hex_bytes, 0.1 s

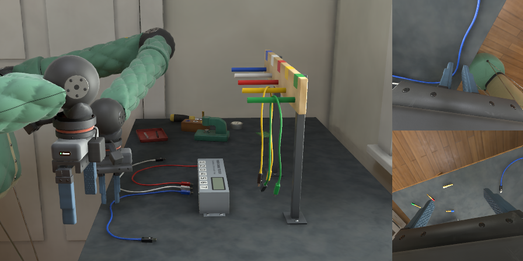R -202 355 786, 0 100 0, 8 0 100, 110. L -215 498 1123, -1 100 0, -98 -1 -17, 20. Camera 528, 0 28 96, 100 1 0

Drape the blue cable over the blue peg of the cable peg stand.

8008008008008008000007FE7FB83C800800800D07
